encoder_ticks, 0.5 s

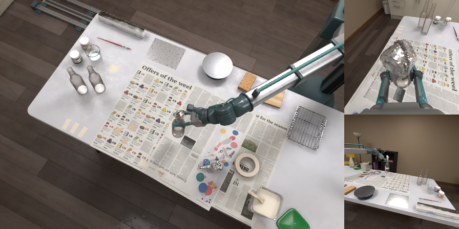R joints 33 93 216 219 -41 -51 -128, 863 -666 258, 27 -78 -56, -94 -33 0, 33. Torso joints 595. Base. Camera 1266 -505 1436, -33 -15 -93, -44 90 1
2424,3101,216,219,1583,1469,589,33,595,0,0,2048

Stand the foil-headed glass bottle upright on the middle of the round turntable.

2423,3122,217,220,1591,1454,574,0,595,0,0,2048
